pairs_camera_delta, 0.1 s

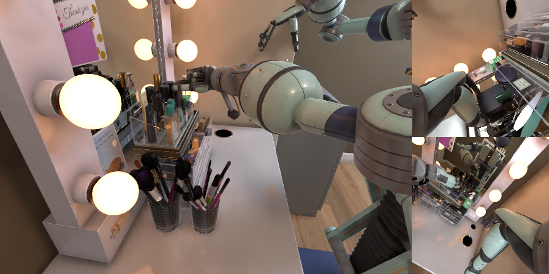R 258 -315 744, 0 87 49, -99 -8 14, 96, tips 15 -12 123, 21 106 124, 4 106 125, -13 107 122. L -79 -154 623, -97 6 22, -16 49 -86, 31, tips 14 -15 124, 15 -78 125, 6 -45 63, -10 -43 56. Camera 482, 1 -87 -49

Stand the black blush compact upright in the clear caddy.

R: position x=+0 y=+0 z=+0 rotation rx=-0.1 ry=-0.1 rz=+0.1 | L: position x=-1 y=+18 z=+10 rotation rx=+0.0 ry=-0.1 rz=+0.1 grip=-15 thumb thumb_x=+1 thumb_y=-21 thumb_z=-4 index index_x=+2 index_y=+21 index_z=-4 ring ring_x=+0 ring_y=+0 ring_z=+0
